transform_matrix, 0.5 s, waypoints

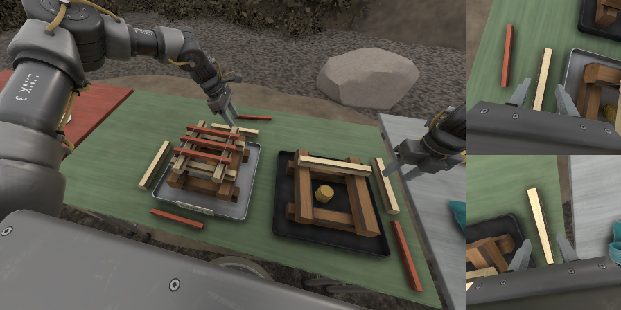R 505 -389 72, 0 0 -100, 1 -100 0, 50. L 625 139 71, 1 -47 -88, -100 -1 0, 50. Base. Camera 123 18 521, 59 15 -79, 24 -97 0
right matrix: 1.000 0.011 0.003 0.505 0.011 -1.000 0.002 -0.389 0.003 -0.002 -1.000 0.072; gripper: 0.050
left matrix: 0.011 -1.000 0.008 0.625 -0.880 -0.013 -0.474 0.139 0.474 -0.002 -0.880 0.071; gripper: 0.050
base: 0.000 0.000 0.000

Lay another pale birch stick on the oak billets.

right matrix: 1.000 0.011 0.003 0.505 0.011 -1.000 0.002 -0.389 0.003 -0.001 -1.000 0.071
left matrix: 0.011 -1.000 0.007 0.625 -0.880 -0.013 -0.474 0.139 0.474 -0.001 -0.880 0.022
